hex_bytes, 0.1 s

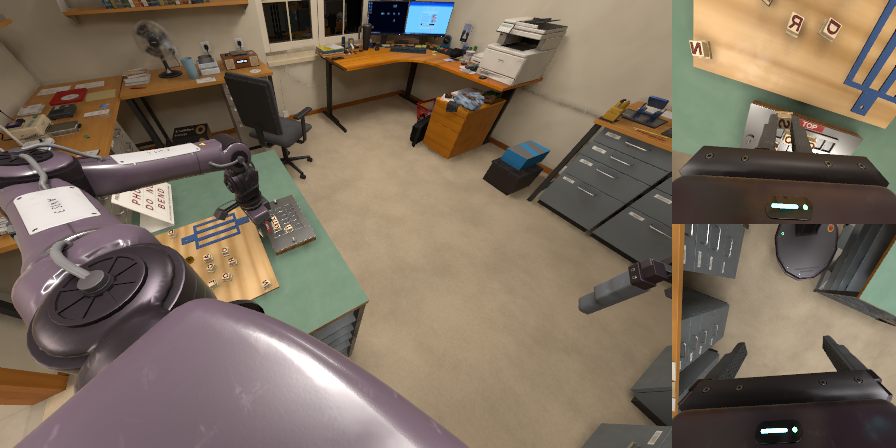R 370 281 69, 0 100 0, -82 0 58, 110. L -241 576 456, 1 100 0, -66 0 75, 18. Base. Head 35 50. Camera 661, 0 77 64, 100 0 0

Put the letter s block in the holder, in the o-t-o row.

8008008008008008000007AF7E07FE8087FB599E81800800800800800
